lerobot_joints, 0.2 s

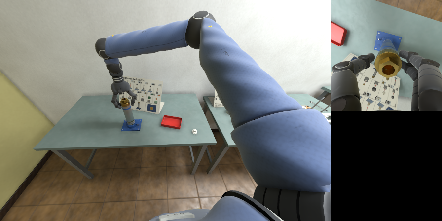R joints 109 10 -107 86 -78 19 78, 807 73 227, 0 0 -100, 5 100 0, 63, tips 0 -43 176, 15 42 178, -15 42 178. Torso joints 644. Base. Head -16 41. Camera 139 -26 707, 72 -21 -66, -28 -96 0
{"j1.pos": 108.6, "j2.pos": 10.4, "j3.pos": -107.0, "j4.pos": 86.4, "j5.pos": -78.1, "j6.pos": 18.9, "j7.pos": 78.3, "grip.pos": 41, "thumb_x.pos": 0.0, "thumb_y.pos": -43.4, "thumb_z.pos": 176.1, "index_x.pos": 15.2, "index_y.pos": 41.9, "index_z.pos": 177.8, "middle_x.pos": -15.2, "middle_y.pos": 41.7, "middle_z.pos": 177.9, "t1.pos": 643.6, "forward.pos": 0.0, "left.pos": 0.0, "turn_left.pos": 0.0, "pan.pos": -16.1, "tilt.pos": 41.0}

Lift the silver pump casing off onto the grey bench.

{"j1.pos": 107.1, "j2.pos": 11.0, "j3.pos": -104.5, "j4.pos": 86.1, "j5.pos": -80.2, "j6.pos": 17.5, "j7.pos": 101.8, "grip.pos": 42, "thumb_x.pos": 0.0, "thumb_y.pos": -42.7, "thumb_z.pos": 176.1, "index_x.pos": 15.2, "index_y.pos": 42.1, "index_z.pos": 177.8, "middle_x.pos": -15.2, "middle_y.pos": 42.0, "middle_z.pos": 178.0, "t1.pos": 642.7, "forward.pos": 0.0, "left.pos": 0.0, "turn_left.pos": 0.0, "pan.pos": -15.9, "tilt.pos": 41.1}
